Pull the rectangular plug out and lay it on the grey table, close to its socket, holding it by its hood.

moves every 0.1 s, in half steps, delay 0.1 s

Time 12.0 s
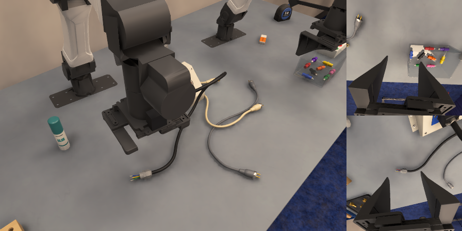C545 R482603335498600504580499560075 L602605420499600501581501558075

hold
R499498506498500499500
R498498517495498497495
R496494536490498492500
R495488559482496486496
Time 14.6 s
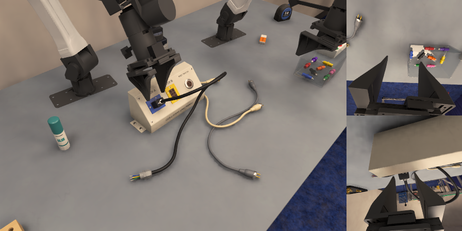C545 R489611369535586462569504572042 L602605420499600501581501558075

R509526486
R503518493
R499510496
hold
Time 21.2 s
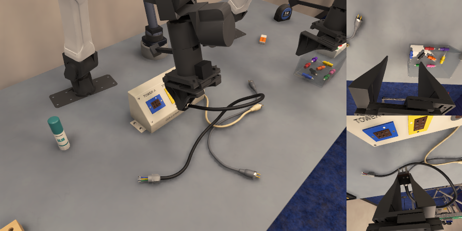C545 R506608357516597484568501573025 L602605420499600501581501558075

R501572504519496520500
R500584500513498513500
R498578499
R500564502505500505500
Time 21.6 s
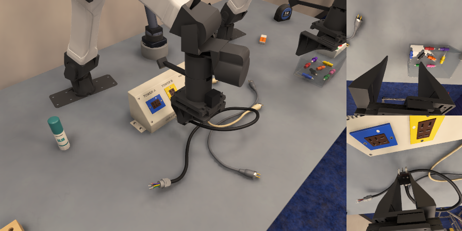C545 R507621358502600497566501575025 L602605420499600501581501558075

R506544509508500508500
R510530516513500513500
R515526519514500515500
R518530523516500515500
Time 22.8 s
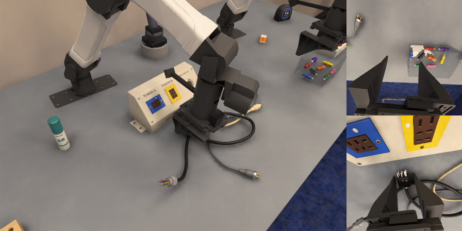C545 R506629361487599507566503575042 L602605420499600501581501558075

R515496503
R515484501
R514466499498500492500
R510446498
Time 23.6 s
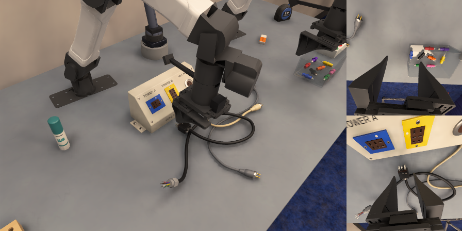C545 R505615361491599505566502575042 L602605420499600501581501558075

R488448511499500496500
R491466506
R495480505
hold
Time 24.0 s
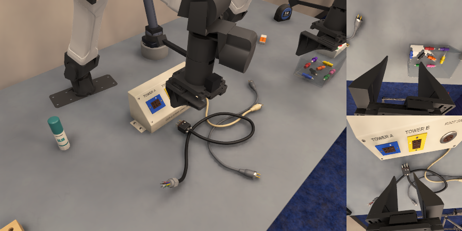C545 R503607363493600504566501575042 L602605420499600501581501558075

R500492502
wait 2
R504500499501500498500
R507512494504498499500
R514532489511496502500
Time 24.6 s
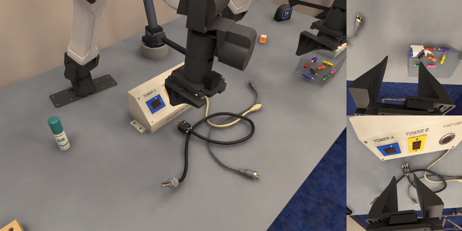C545 R503607363493600505566501576042 L602605420499600501581501558075

R518552479515494503500
R519560477515494503500
R516556482513494503500
R514544489508496500500
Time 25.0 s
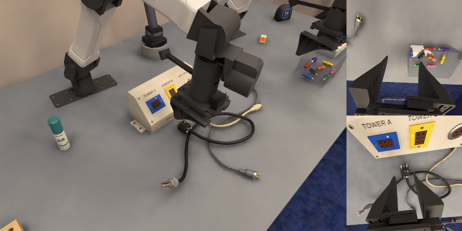C545 R506616360491599514563495578042 L602605420499600501581501558075

R509538494506498499500
R506536499
R500538502
R497536503
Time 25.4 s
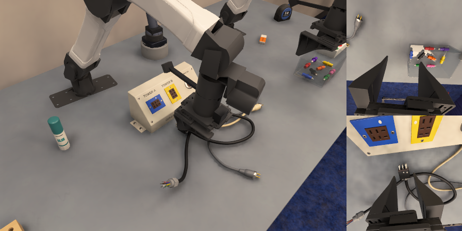C545 R508623359491598516561493579042 L602605420499600501581501558075

R497530503
R498520500
hold
hold
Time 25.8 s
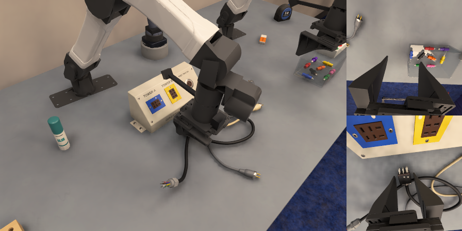C545 R507627359491598516562493579042 L602605420499600501581501558075

R500504502502500501460
R500504502502500501460
R500504500502502500460
hold
R500502502500500500500
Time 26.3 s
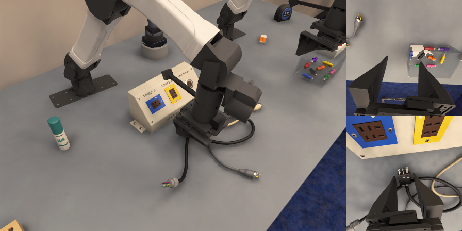C545 R507627359490598517562493578042 L602605420499600501581501558075

hold
R498502499500500500473
hold
hold
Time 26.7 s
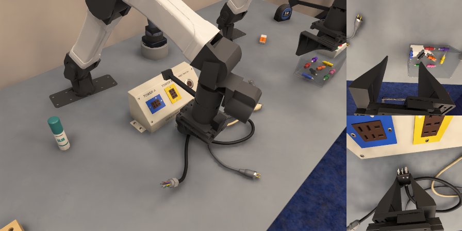C545 R507627359490598517562493578025 L602605420499600501581501558075

R502496500500494500500
R501492498500486498500
R503486493499476494500
R504482493497466495500
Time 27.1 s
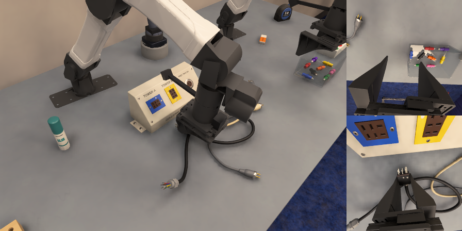C545 R507627359490598516558492581025 L602605420499600501581501558075

R506480490494460493500
R506480490494458491500
R504484491496458491500
R504488491496460493500
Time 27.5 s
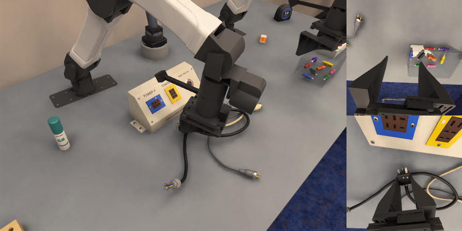C545 R508625357491599512536492593025 L602605420499600501581501558075

R502492491496460493500
R504492493494458493500
R506492492494458493500
R510494491495460495500
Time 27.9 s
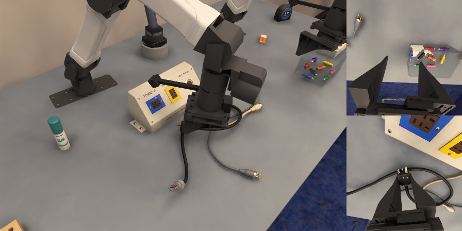C545 R509624355493600507509494599025 L602605420499600501581501558075

R517500494495466497500
R526506498496474501500
R529510501497486505500
R528514504499496506500
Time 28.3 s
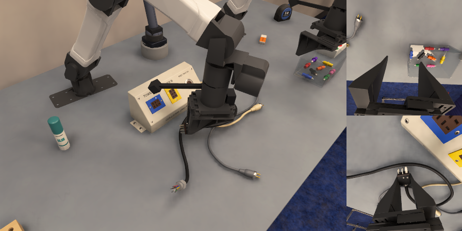C545 R512624354493600502486497599025 L602605420499600501581501558075

R515512505499500506500
R507506503
hold
hold
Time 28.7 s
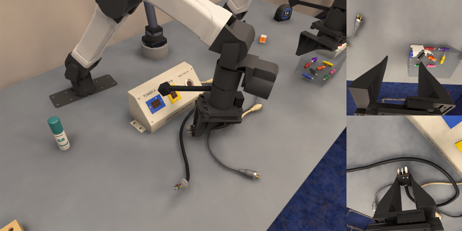C545 R515626354490599501485497599025 L602605420499600501581501558075

hold
hold
R497510503500502502500
R491518504500504502500
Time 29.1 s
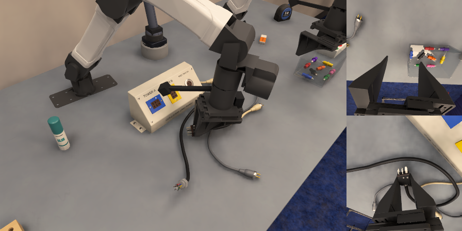C545 R515626354490599501485497599025 L602605420499600501581501558075

R487524505501504504500
R486524503501504504500
hold
hold
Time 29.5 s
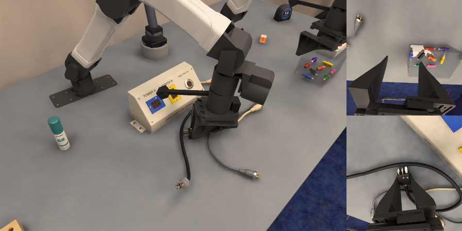C545 R513629354489599501487497599025 L602605420499600501581501558075

R496506499
R496506499500502502510
R498506500500502502505
R500506500500502500507
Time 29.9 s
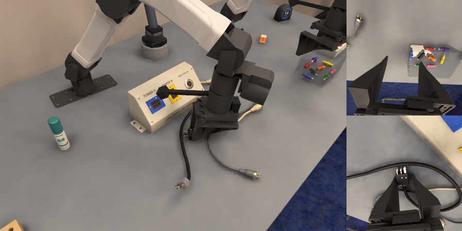C545 R513629355488599502487497599035 L602605420499600501581501558075

hold
hold
hold
hold
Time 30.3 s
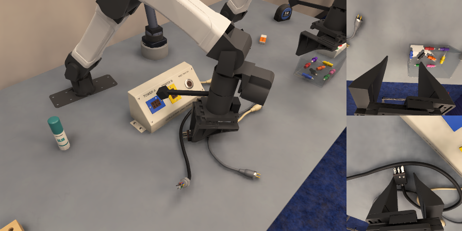C545 R513630354489599501488497599042 L602605420499600501581501558075

R500496498
R500486498
R498468500500500498500
R496452501501500494500
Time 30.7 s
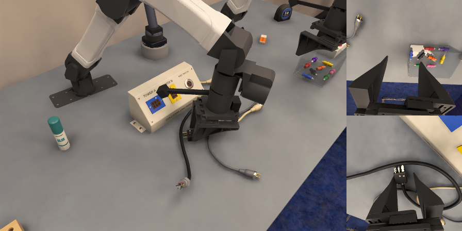C545 R513628355488599502488497599042 L602605420499600501581501558075

R488430503500502492500
R486418509500502492500
R482420512500500492500
R480432513
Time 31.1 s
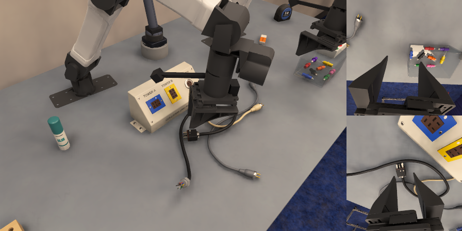C545 R511616356492600502488497599042 L602605420499600501581501558075

R484450510501500496500
R489468505
R495480505
R499488502500500498500
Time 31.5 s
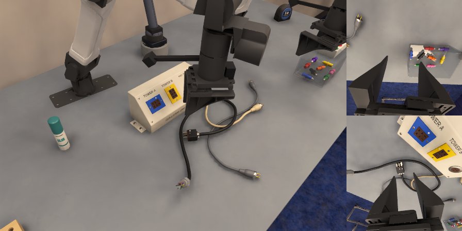C545 R508608358494600502488497599042 L602605420499600501581501558075

hold
hold
hold
hold
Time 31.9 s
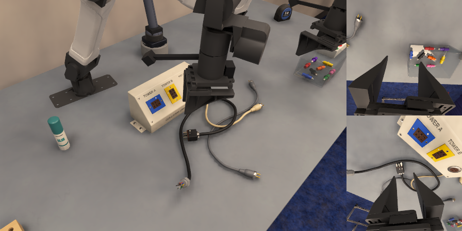C545 R508608357494600502488497599042 L602605420499600501581501558075

hold
hold
hold
hold
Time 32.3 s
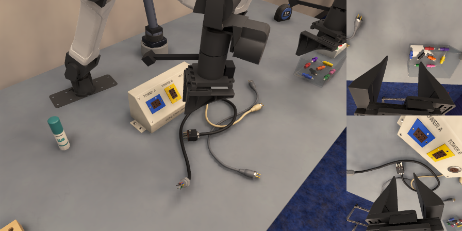C545 R508608357494600502488497599042 L602605420499600501581501558075

done
